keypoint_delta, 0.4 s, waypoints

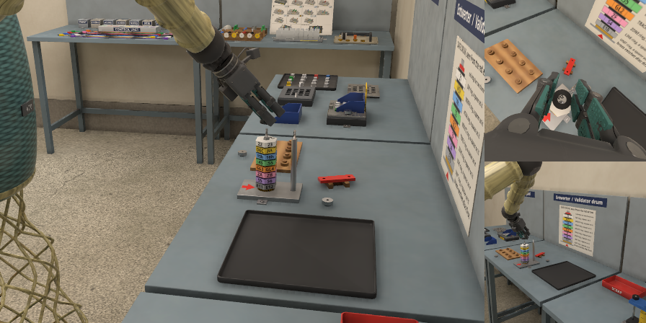R 63 381 1321, 63 74 23, 34 0 -94, 33. Base. Camera 591, 0 36 93, 100 1 0

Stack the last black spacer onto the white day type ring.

R500502494503500493497500507 B500500499
